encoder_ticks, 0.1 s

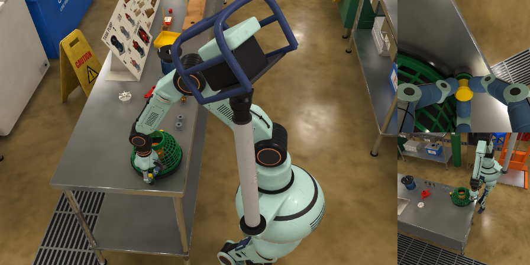R joints -27 32 111 -7 31 -27, 393 211 868, 0 -1 -100, 49 87 -1, 15, tips 0 -15 145, 14 6 145, -14 8 145. Torso joints 283. Base. Camera -429 855 2169, 45 -53 -72, -80 -60 -5
1739,2410,3315,1964,2398,1736,15,0,-15,145,14,6,145,-14,8,145,283,0,0,2048

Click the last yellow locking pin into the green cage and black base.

1739,2419,3314,1962,2391,1737,1,0,2,135,-10,-6,128,9,-6,129,283,0,0,2048
